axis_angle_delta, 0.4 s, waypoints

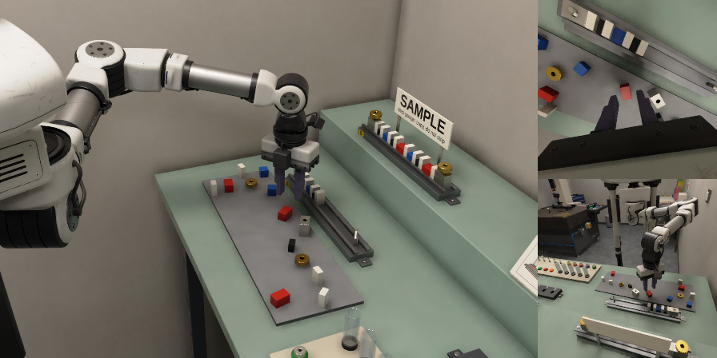R 761 1 75, 2 0 -100, 30 -95 1, 32. Base. Camera 5 -752 751, 58 63 -52, 74 -67 1

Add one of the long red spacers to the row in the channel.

position: -0.9 0.2 -1.2; rotation: -0.09 0.60 -0.80 1.0
base: 0.0 0.0 0.0
